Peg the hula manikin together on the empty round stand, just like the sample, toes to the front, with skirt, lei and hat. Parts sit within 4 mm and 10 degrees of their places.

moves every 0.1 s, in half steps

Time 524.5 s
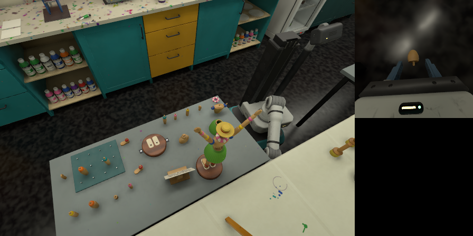C555 R662905342515586548596500470061e669796384

R501514512
R503526520500498500500
R504532522
R505532519
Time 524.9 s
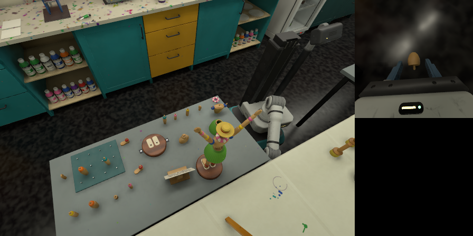C555 R662908345515586548596500471061e670797385

R504528515
R504522512
R503512508
hold
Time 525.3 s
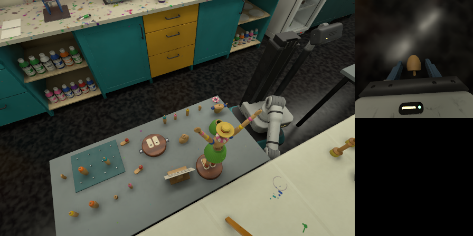C555 R663914348515586548596500471061e670800386

hold
hold
R500500500500500500460
R500500500500500500460
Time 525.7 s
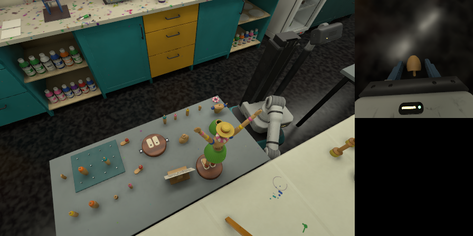C555 R663914348515586548596500471054e670799386

R500500500500500500460
R500498500500500500460
R500498500500500500460
hold
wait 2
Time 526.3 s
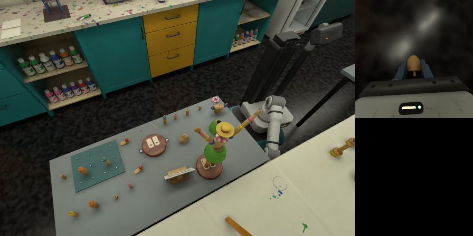C555 R663914348515586548596500471035e670799386

R500486500
R500472500
R501454502499500498500
R501446507500500497500
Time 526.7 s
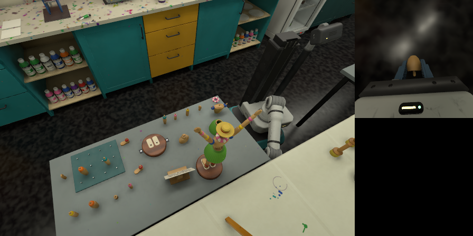C555 R663909349515587548596499471035e669791383

R505440519501502492500
R511444537502504486500
R518442552500506480500
R522440564500508477500
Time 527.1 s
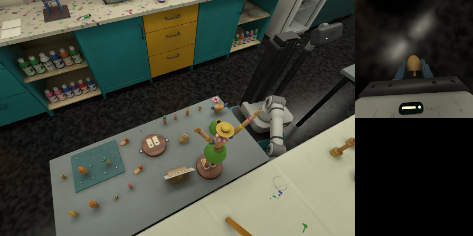C555 R665898354522585547595492470035e666772381

R523434571500510477500
R524428576498512478500
R524416576498512481500
R524406573499512486500
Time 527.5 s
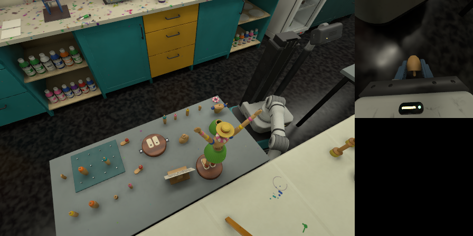C555 R671881372541581543589475462035e660750385

R520398568499510488500
R516394563501508492500
R514390557501506494500
R512388554502504499500
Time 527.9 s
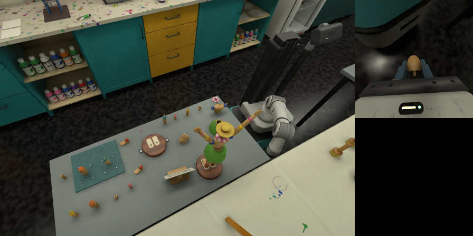C555 R675859386548579539585470457035e658726393

R507386551501502502500
R504386548502502506500
R499386547501500512500
R492386545501498514500
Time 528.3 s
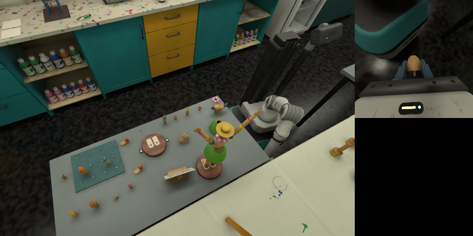C555 R676834396545581538586474455035e663701409

R484386541502498519500
R474386538501500524500
R465388533500502533500
R453390527498504540500
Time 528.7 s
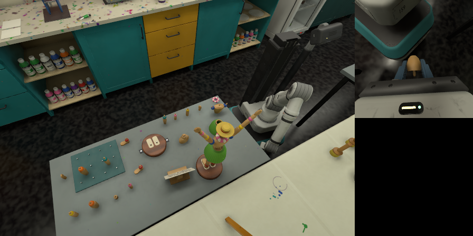C555 R670810405529588537589490455035e672681431

R441392518496506544500
R433392512493510546500
R427394504489514547500
R420394499485518549500
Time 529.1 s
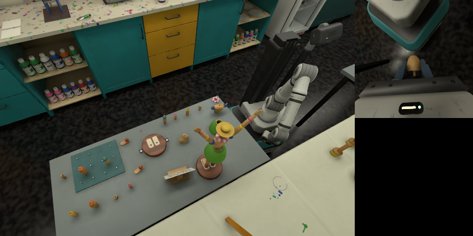C555 R659789408505595532585513449035e682670456

R417396494483520549500
R417396491480522549500
R417394488476524547500
R417394488474526545500
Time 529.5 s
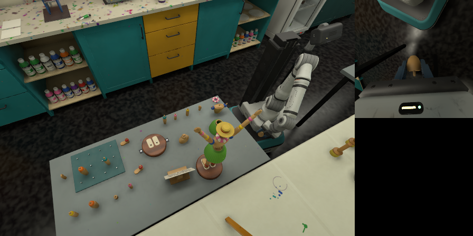C555 R640764407472594518565532431035e688668473

R417392488472526545500
R417392488469526542500
R416394490470526539500
R413396489468528537500
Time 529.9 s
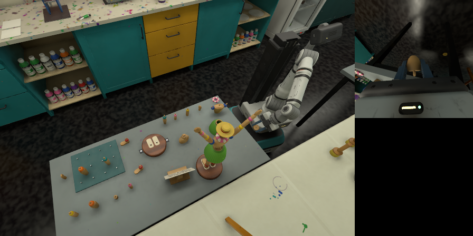C555 R622741406448585507540531414035e692667482

R407398489466526537500
R403404490466524534500
R396418487466524531500
R391438487467522529500
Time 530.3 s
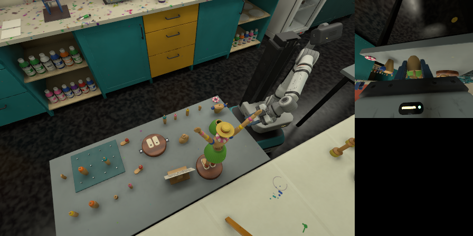C555 R602721404429570499516515402035e693667482

R396474487474516523500
R412506488481510515500
R439530490487506510500
R467538493494502505500
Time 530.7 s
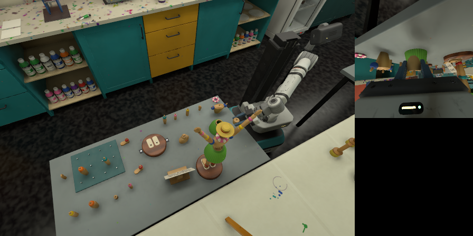C555 R583721402421561496506501400035e688667475

R486528495
hold
hold
hold
hold
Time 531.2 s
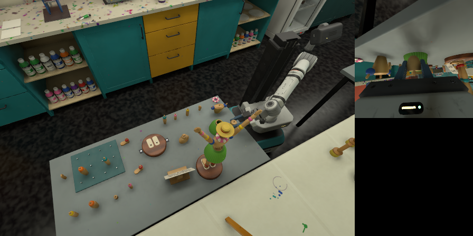C555 R582725401421561495506500400035e686668473

R507514505499500496500
R514526512499500493500
R513526513499500496500
R508522507
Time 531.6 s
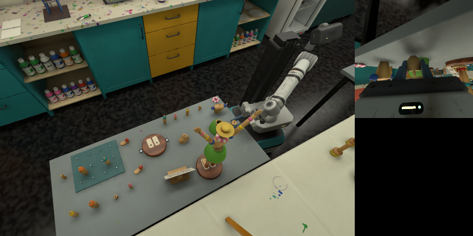C555 R584729403423563495506499400035e687668475

R502516503
R501508502
R501504502
R500504500
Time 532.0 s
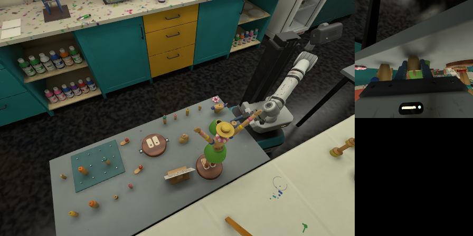C555 R584731404423563495506499400035e687668475

hold
hold
R500502500499500498528
hold
hold
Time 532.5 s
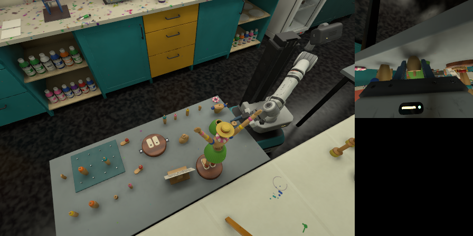C555 R584732404423564494506499400045e687668474

hold
R500498500
hold
hold
hold
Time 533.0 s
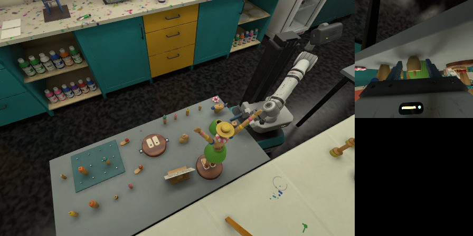C555 R584731404423564494506499400063e687668475

R518484501
R540466502
R561452500
R573452496502496496500
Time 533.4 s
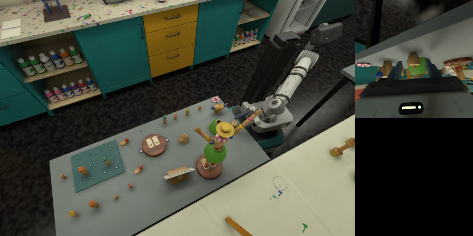C555 R592725404423564494506499400063e691667480

R589470481502490486500
R603498463502482476500
R607532452503476465500
R607556452505474458500
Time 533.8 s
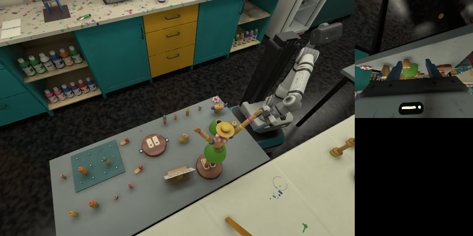C555 R613724397435575487518498402063e694668486

R604576454507476454500
R600586460507478454500
R595594466507480451500
R592598474509484450500
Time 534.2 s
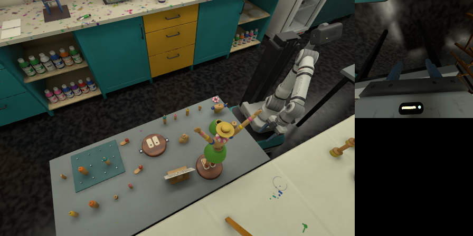C555 R635742388466593483533495406063e692667481

R589602481511488449500
R587604485509492447500
R587604491508498445500
R585602495510504444500
